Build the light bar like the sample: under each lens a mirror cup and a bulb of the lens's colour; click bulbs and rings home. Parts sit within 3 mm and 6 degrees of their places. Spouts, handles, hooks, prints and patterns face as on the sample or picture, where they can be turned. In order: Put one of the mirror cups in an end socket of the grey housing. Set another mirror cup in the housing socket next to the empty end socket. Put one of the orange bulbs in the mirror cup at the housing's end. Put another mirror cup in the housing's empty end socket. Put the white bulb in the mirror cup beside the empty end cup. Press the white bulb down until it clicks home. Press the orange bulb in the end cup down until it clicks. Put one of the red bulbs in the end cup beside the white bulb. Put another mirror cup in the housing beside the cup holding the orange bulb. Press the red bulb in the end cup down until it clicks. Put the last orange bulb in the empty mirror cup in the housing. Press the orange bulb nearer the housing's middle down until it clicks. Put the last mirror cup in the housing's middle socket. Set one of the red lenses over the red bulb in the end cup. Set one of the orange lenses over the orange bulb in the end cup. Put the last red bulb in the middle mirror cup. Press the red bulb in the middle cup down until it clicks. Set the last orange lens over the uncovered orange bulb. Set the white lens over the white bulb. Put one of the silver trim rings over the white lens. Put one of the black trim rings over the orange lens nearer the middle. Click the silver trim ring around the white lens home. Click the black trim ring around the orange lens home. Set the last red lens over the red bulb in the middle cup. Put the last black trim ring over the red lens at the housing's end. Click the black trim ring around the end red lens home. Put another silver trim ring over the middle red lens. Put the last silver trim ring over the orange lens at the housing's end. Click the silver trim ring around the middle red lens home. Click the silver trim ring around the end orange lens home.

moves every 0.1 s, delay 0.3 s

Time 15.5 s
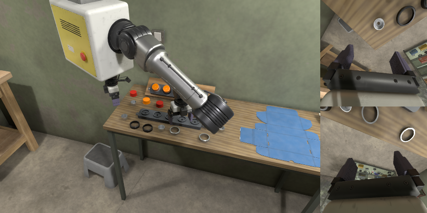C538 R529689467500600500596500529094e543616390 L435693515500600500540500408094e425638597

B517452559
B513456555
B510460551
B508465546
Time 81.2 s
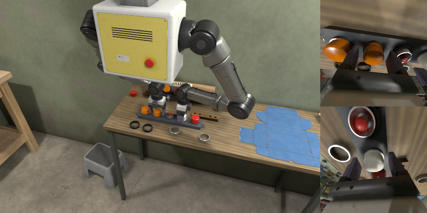C538 R532718507500600500532500595071e593657455 L494718518500600500595500468071e422652551

R526481467 L482483490
R531493459 L470497483
R534503456 L460510478
R535508455 L456518476e467502488
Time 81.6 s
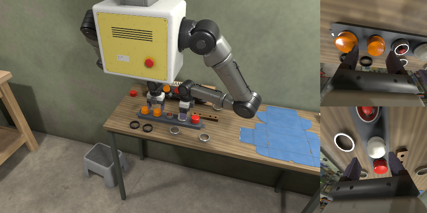C538 R535710503500600500532500595071e598653452 L493711518500600500595500468071e421650554

R534513457 L457521477e468501487
R533518459 L458520478e469500486
R526522467 L462517480
R517524479 L471514484
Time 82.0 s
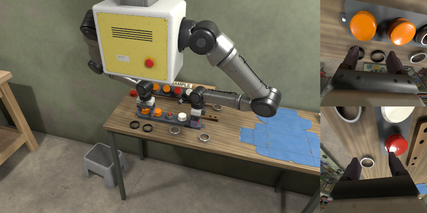C538 R551710484500600500532500595071e610640438 L476714508500600500595500468071e409650550

R508521490 L481510491
R503513496 L490505496
hold
L500500500
